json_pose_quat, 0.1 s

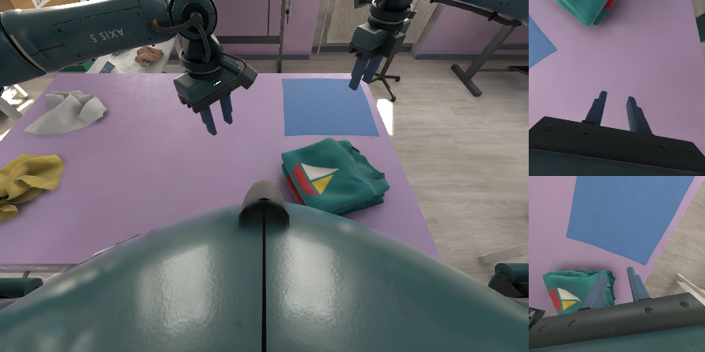R 572 -232 999, 0 -1 -100, 55 -83 1, 36. L 451 97 976, -1 -2 -100, -73 68 0, 35. Base. Head 0 57. Camera 99 0 1311, 54 0 -84, 0 -100 0
{"right": {"position": [0.572, -0.232, 0.999], "rotation": [0.004, 0.958, 0.288, 0.001], "gripper": 0.036}, "left": {"position": [0.451, 0.097, 0.976], "rotation": [0.010, 0.399, -0.917, 0.006], "gripper": 0.035}, "base": [0.000, 0.000, 0.000], "head": [-0.001, 1.000]}

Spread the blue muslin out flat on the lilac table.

{"right": {"position": [0.577, -0.259, 0.995], "rotation": [0.005, 0.943, 0.334, 0.002]}, "left": {"position": [0.486, 0.071, 0.971], "rotation": [0.019, 0.431, -0.902, 0.019]}}
